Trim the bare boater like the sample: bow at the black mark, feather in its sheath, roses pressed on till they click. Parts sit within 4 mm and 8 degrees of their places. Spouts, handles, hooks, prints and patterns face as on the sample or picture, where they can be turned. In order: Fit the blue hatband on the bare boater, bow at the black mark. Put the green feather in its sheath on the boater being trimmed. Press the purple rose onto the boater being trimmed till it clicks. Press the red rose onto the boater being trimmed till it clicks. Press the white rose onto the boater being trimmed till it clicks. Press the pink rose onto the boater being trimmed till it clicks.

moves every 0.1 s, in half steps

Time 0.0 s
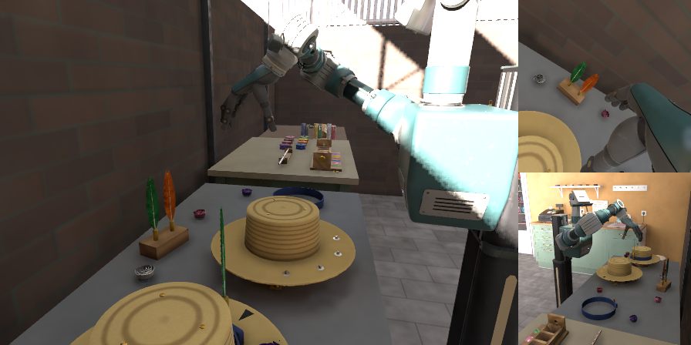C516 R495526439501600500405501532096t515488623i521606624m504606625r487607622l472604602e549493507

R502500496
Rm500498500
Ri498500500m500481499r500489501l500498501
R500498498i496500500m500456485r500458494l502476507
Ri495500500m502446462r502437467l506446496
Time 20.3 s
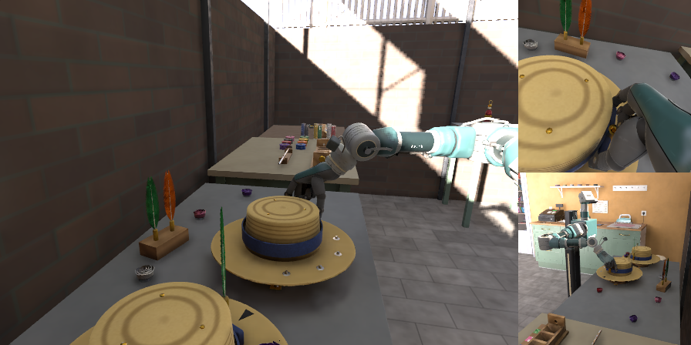C516 R528581435479594473422501563051t509503624i511594625m506545563r490543556l478542550e640536438

R501526494
R501526494
R499522494t506543493i508448491
R499518494t506542494i508449492
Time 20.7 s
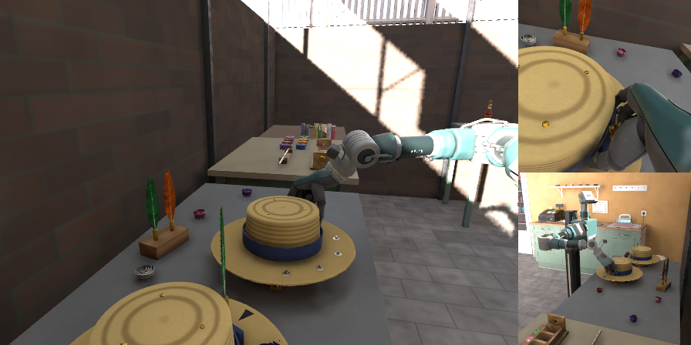C516 R528585436479594473422501563051t509503624i511594625m506545563r490543556l478542550e640536437

R502510496496500501500
R504504499494498503500t506540494i506451493
hold
Rt505539495i504452494
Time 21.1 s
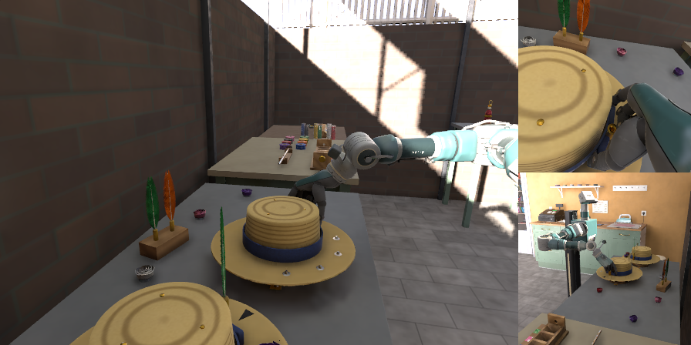C516 R529585436477593470422501563051t511503624i514594625m506545563r490543556l478542550e642537437

R501502494
R501502494498500500500t505538495i504453494
hold
Rt506538495i505452493
Ri505454494
R501504494501502494500
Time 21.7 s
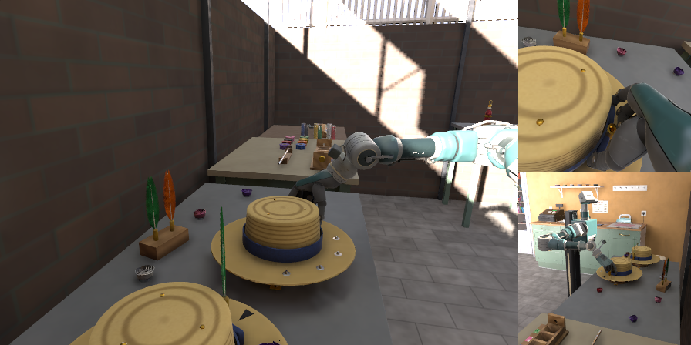C516 R529585436477593470423501563051t512503625i515594625m506545563r490543556l478542550e642537437

R501504492501504490500t506537496
R501504490501506492500
R503504488
R503506488500502496500
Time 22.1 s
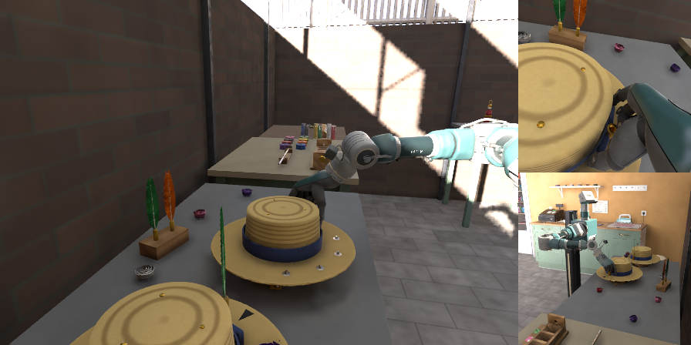C516 R529586436480594472425503566051t511504625i516594625m506545563r490543556l478542550e641536437

R501506490500502496500
Rt507536496i503454495
R503504492498500500500
hold
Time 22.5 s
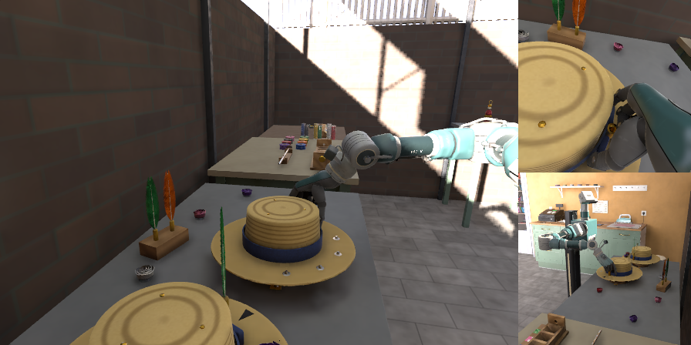C516 R529586436480594473425504567051t512504625i516595625m506545563r490543556l478542550e640536437

Rt509537496i503452494
Rt509538495i503450492
hold
Rt507529498i501462497
Rt502510500i500487501
R501506490t500499500i500501500
Rt500499500i500502500
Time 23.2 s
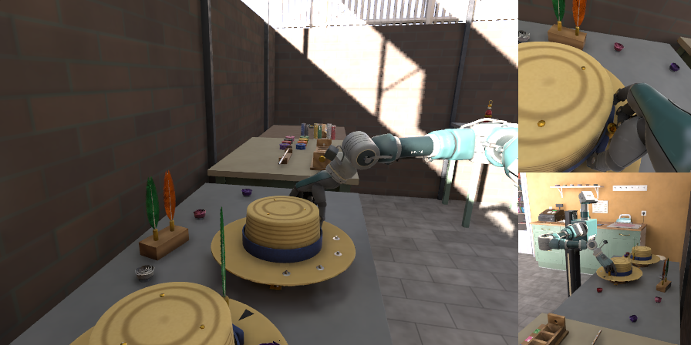C516 R529586436480594472425504566053t511503624i516596625m506545563r490543556l478542550e640536437

Rt501498500
Rt501497501i501501501
Rt502492500i501503500m500500502r500499501l500499501
Rt504489499i501505499m500499505r500499502l501497503
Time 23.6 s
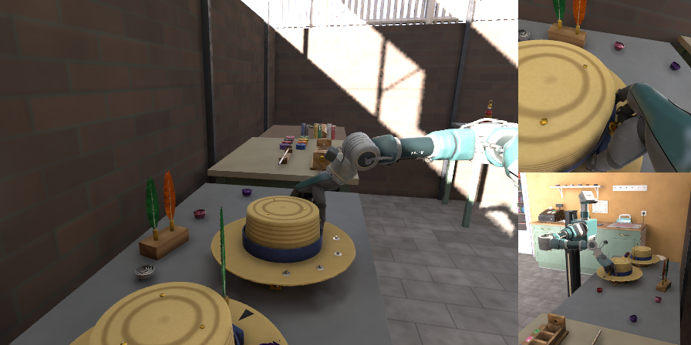C516 R529587435480594472425504567060t512498625i515601625m506545563r490543556l478542551e640536437

R500498496t503494500i501503500m500498507r500498506l500499504
R500486498t502493498i501505498m500499507r500499504l501498504
R500468498t501496499i500504498m500500506r500497504l501499505
R500444498i500502499r500498503
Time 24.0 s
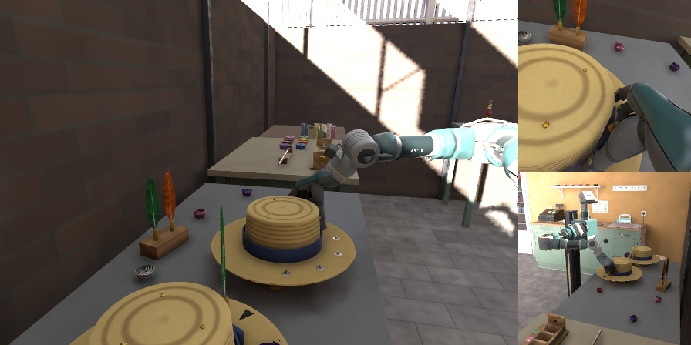C516 R529584435480594472425504566071t515488623i516606623m506543572r490540561l479539556e640536437

R498422498t500506501i499490502m500500502r500500505l500500504
R496406498498502500500t500512501i499483503
R490402497498504502500t500512501i499481502
R470418496496510503500t500512500i500486501
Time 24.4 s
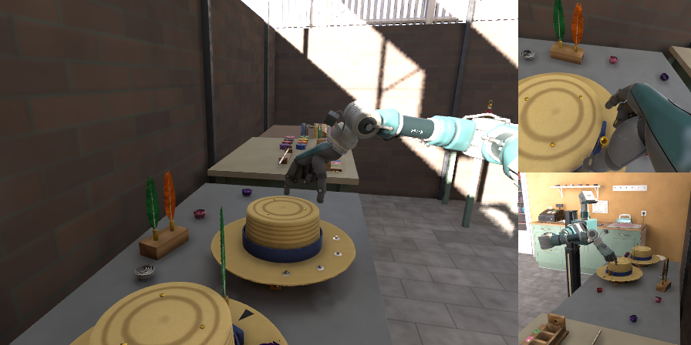C516 R528566435479594471426505568053t515499624i515591625m506543574r490540566l479539560e638534438

R450442496493518507500t500512500i500488500
R428470495493526509500t500512500i500489500
R416490492491530511500t500512500i500496500
R410504491490532513500t500504500i500499500
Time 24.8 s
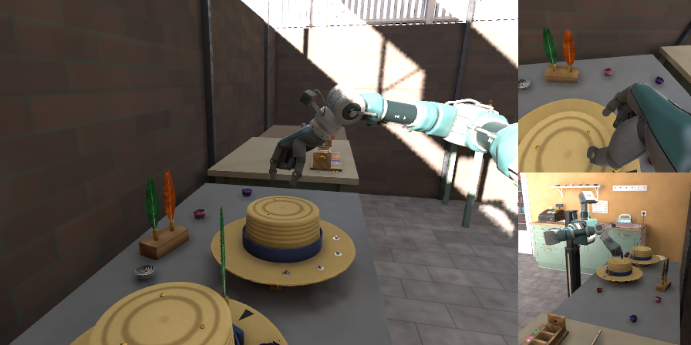C516 R513558435469590470439505579032t515513625i515577626m506543574r490540566l479539560e625525442

R410514491492534515500t500509499i501488498m500500499r500500499l500500499e421456506
R408520491494534515500t500499500i500497500m500500501r499500500e413456501
R406520491496534516500t500501500i500499500m500500501r499500500e405470499
R405526488496536514500t500501500r500500501l501500500e396480493
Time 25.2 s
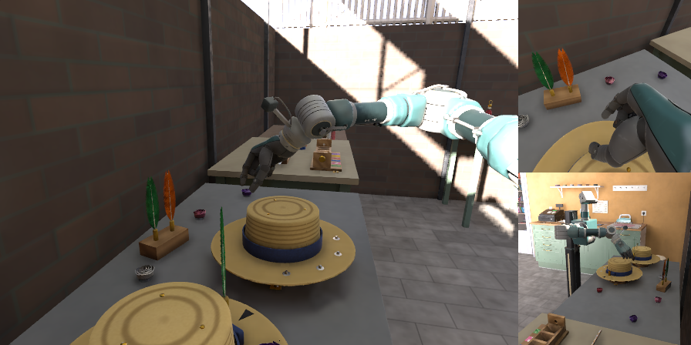C516 R493562434453585476460504592026t515517624i515573625m506543574r490540566l478539559e606516443

R403530488496536514500t500502500i500501500e385484484
R403534488498534516500e388496478
R407542487498532518500e391508472
R419552490499530522500
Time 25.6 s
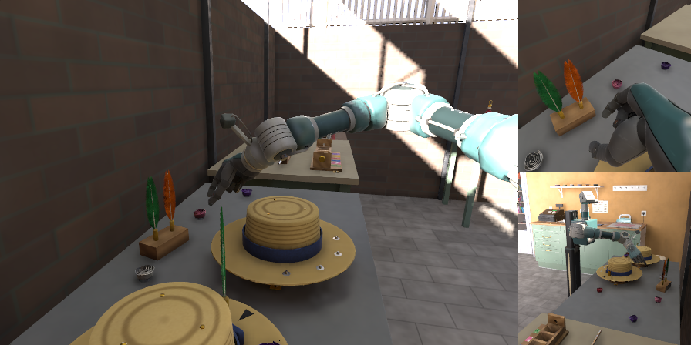C516 R471569432440579488483503599025t515519624i515574625m506543575r490540567l479539559e582515438

R428558493501530524500
R436560498501530524500
R439558501501528522500
R447548502502526518500
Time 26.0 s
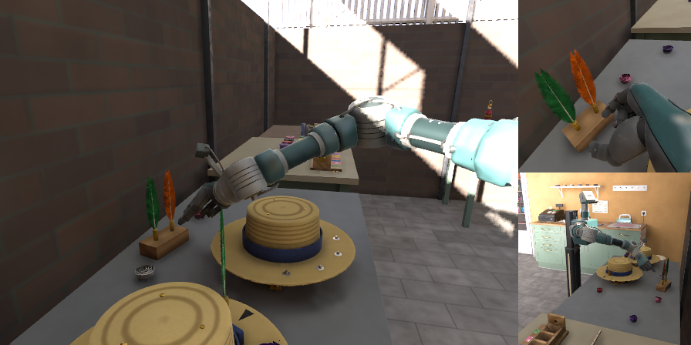C516 R455582433427568502504501600025t515519624i515574625m506543575r490540567l479539559e564524431

R458536501502522514500
R472524501503516510500
R484516500501510506500
hold
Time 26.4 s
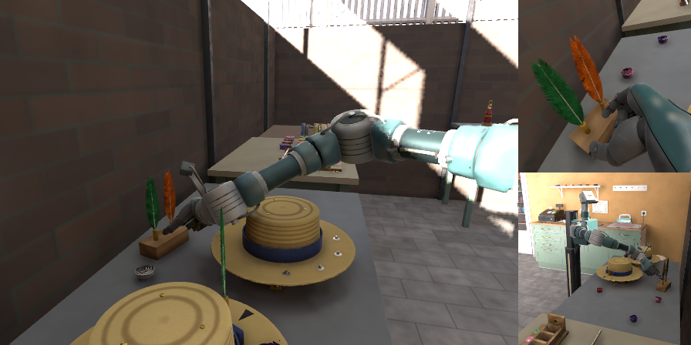C516 R448588433422562513516500599025t515519624i515574625m506543575r490540567l479539559e555530424

R500500498
hold
R500498498
Rt500502500i500498500
R491500505502502500500t500508500i500492500
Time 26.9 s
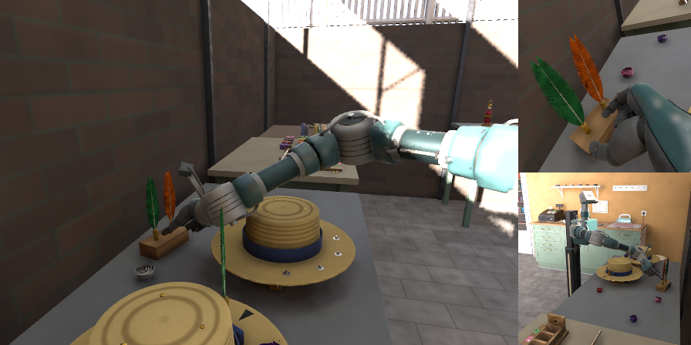C516 R448588434422562513517500599024t515519624i515574625m506543575r490540567l479539559e554530424

R482504512t500502500i500498500r500500499
R472514513502502500500t500508499i500493499m500500498r500500498l500500499
R466520512t500503500i500496500m500501500r500500499l500500501
R469522506t500503500l500500501
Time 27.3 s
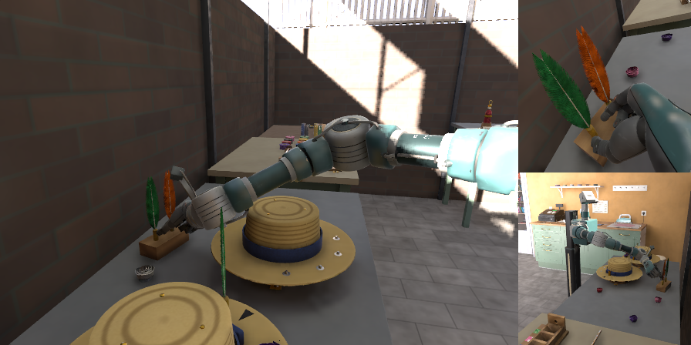C516 R442591437422561515518499598013t515527624i516567625m506543573r490540565l479539559e550533420

R475516503t500499500i500501500m500500501r500500501
R484512502t500507499i500493499m500500499r500500499l500500499
R488508501t500501500i500498500m500499500r500500501l500500499
R494504499t500503500i500497500
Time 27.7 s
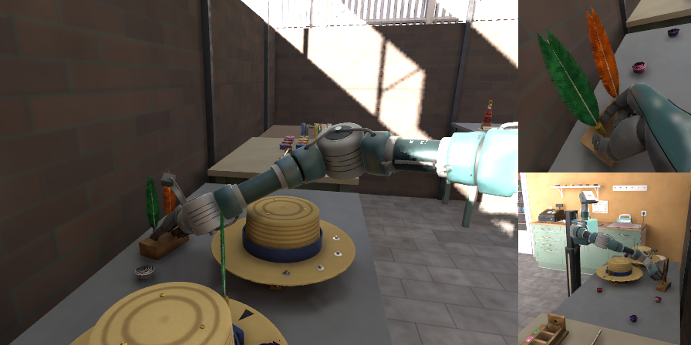C516 R437594438422561515518499598008t515530624i516563625m506543574r490540565l479539559e546536416

R498502498t500502501i500497501m500500501r500500501
R500500498l500500501
Rt500504500i500495500
Rt500505500i501493500
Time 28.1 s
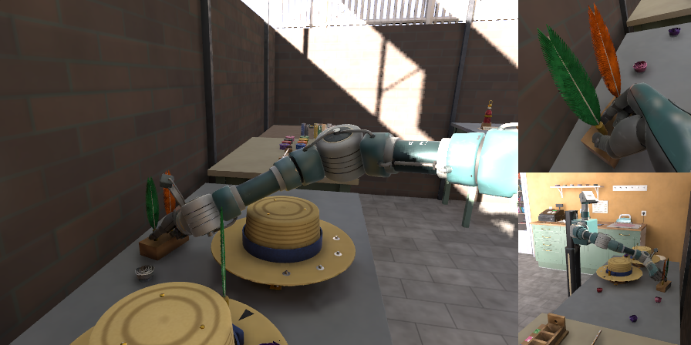C516 R437595438422561515518499598004t515532625i516560626m506543575r490540566l478539560e546537415

Rt500505500i501494500
Rt500503499i501496498
Rt500509497i501490496m500500498r500500498l501500498
Rt501515494i502485493m500500497r500500497
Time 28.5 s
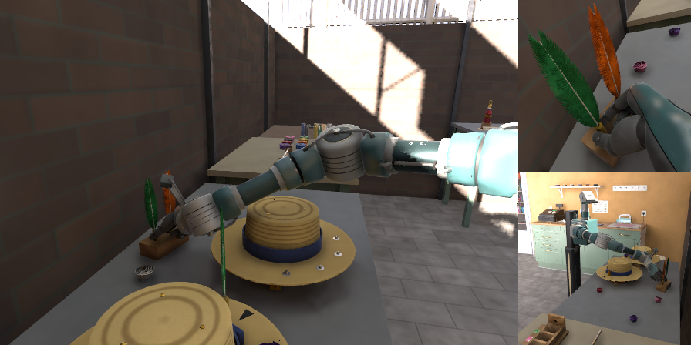C516 R437595438422561515518499598001t515534625i516557626m506543574r490540566l479539560e546537415

Rt502517493i503484493m500500497r500500497l501500497
Rt502517494i503483493m500500497r500500497
Rm500500497r500500497l501500497
R502496498m500500497r500500497
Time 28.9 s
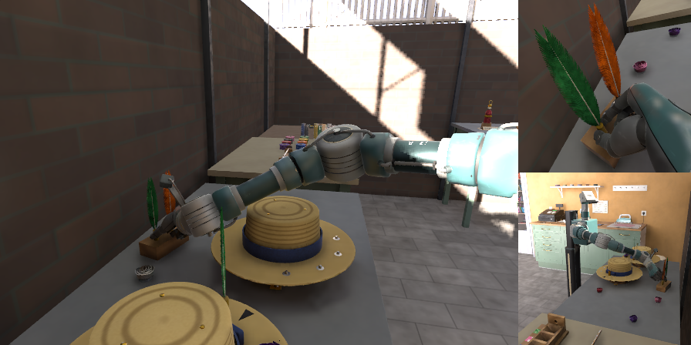C516 R437595438422561515518499598000t515536624i516556625m506544570r490540562l479539556e546537415

Rm500500497r500500497l500500498
Rm500500497r500500497l500500498
hold
Rt502515495m500500497r500501498l500501498
R502498498
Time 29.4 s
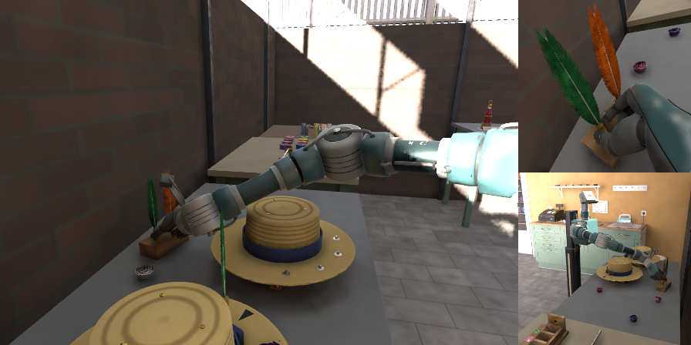C516 R437594438422561515518499598000t515537624i516555625m506544565r491540558l479540552e546537415

R502490498
R502478498m500501498r499501499l500501499
R502464498
R502454496
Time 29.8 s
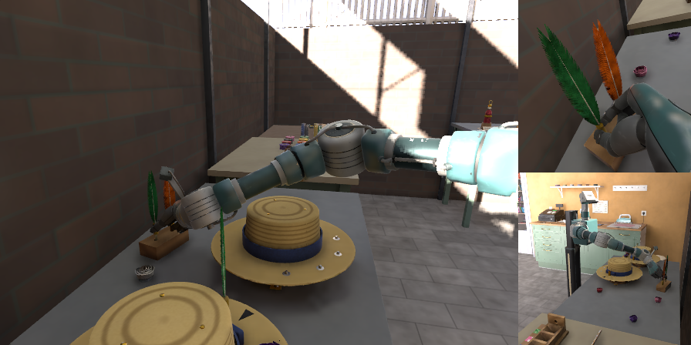C516 R437589438422561515518499598000t515537624i516555625m506545563r490541557l478541551e546534416

R513450492m500500499r500501499l500501499
R530452484500498500500
R552450474e540460535
R571444464500496498500e547454540
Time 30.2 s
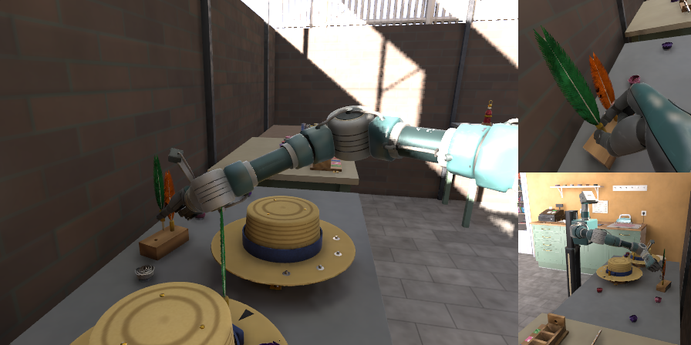C516 R445579434422561514517499599000t515537624i516555625m506545563r490542556l478542551e552527422

R582444458502494498500e559458544
R586444456502494498500e560466540
R586448458500494498500e562468536
R588448458500492498500
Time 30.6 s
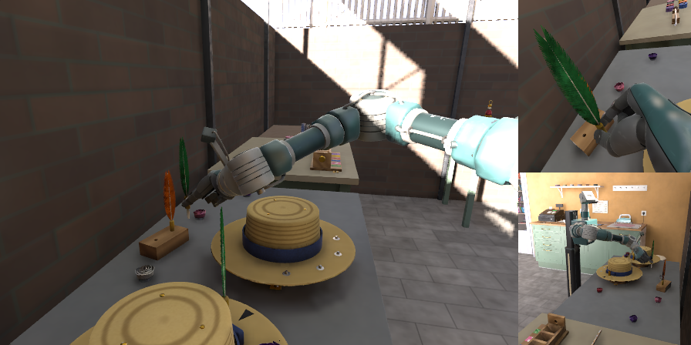C516 R463567425422562511513499599000t515537624i516555625m506545563r490542556l478542551e565519431

R589450461500492498500
R593450467500492498500
R595450477500490498500
R598450490500488498500
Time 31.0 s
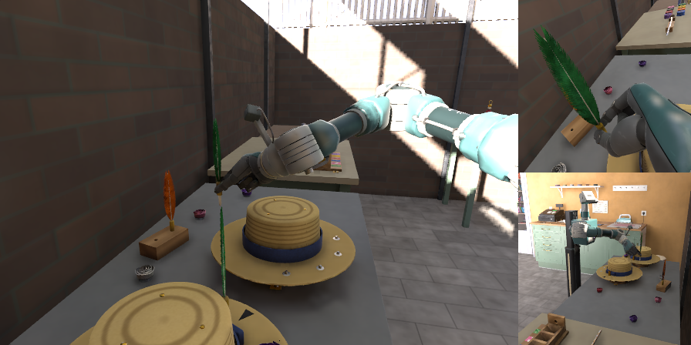C516 R483557420422563505506498600000t515537624i516555625m506545563r490542556l478542551e581515438

R595454512500486496500
R592462535500484496500
R590468551500482498500
R592474558500480500500
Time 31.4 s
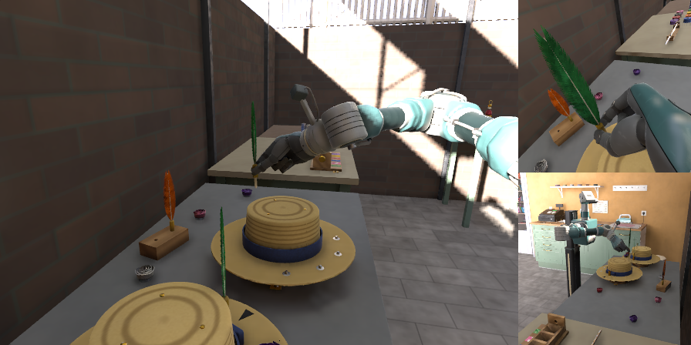C516 R503549428424564496493499600000t515537624i516555625m506545563r490542556l478542551e609519443

R592480556500480500500
R595484548500480502500
R592494537498480504500e634582456
R583512526497482506500t503515495r500501500e613580447
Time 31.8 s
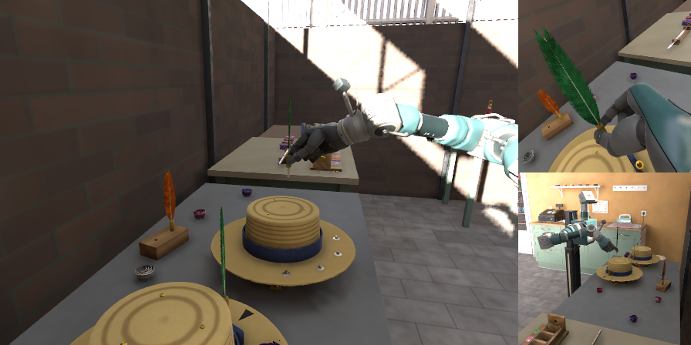C516 R522547437424563483479500598000t515537624i516555625m506545563r490542556l478542551e640534438

R564538518500486504500e595570447
R547570512500488502500
R531584508500492502500
R518582504
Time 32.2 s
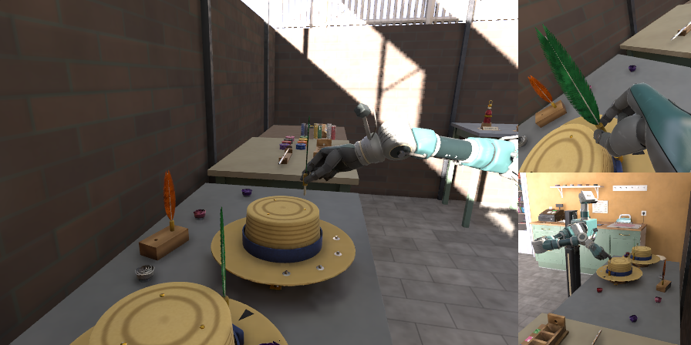C516 R531561439424561477471500596000t516537624i516555625m506545563r490543556l478542551e656545428

R508562501500498500500e518514484
R502544498
R500524498
hold
